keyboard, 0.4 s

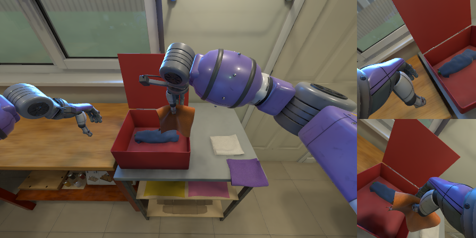R -17 315 397, 0 100 -7, -1 7 100, 0, tips 16 42 122, 21 57 125, 4 57 124, -12 52 122. L -341 387 386, 8 100 0, -1 0 -100, 60, tips 15 -10 124, 21 -85 126, 4 -84 125, -13 -85 121. Base. Head 0 42. Camera 1442, 0 67 74, 100 0 0

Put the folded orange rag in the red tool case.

R> a38 f7 s8 k3 x1
